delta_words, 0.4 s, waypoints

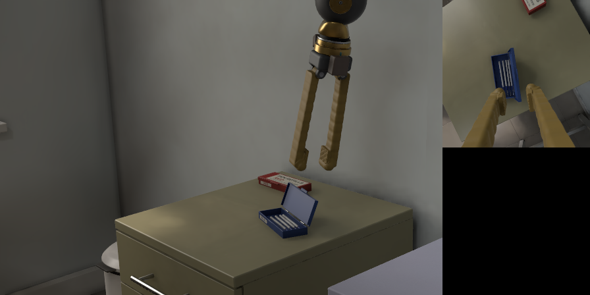R 164 406 1418, -17 98 10, 94 13 30, 39. Camera 555, -1 25 97, 100 5 0

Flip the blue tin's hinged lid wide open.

R up 40 tipaway 0 open 52
